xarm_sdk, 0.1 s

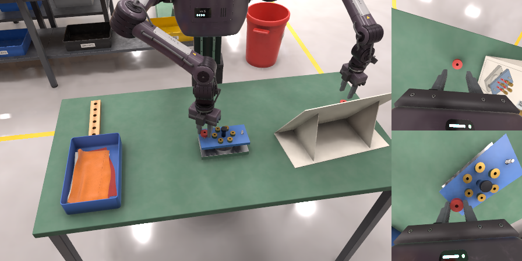R 452 -38 963, 0 1 -100, 48 88 0, 31. L 206 606 935, 0 0 -100, 96 28 0, 46. Base. Camera 1329 -88 1872, -70 1 -72, 3 100 -1
right.set_servo_cartesian([451.6, -38.2, 962.7, 179.8, -0.3, 151.4])
right.set_gripper_position(236)
left.set_servo_cartesian([205.7, 606.2, 934.7, -179.8, 0.1, 106.1])
left.set_gripper_position(352)
base.move(0.0, 0.0, 0.0)

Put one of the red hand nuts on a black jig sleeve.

right.set_servo_cartesian([451.9, -38.3, 960.0, 179.8, -0.3, 151.4])
right.set_gripper_position(0)
left.set_servo_cartesian([205.8, 606.3, 934.6, -179.8, 0.1, 106.1])
base.move(-0.2, 0.1, 0.0)
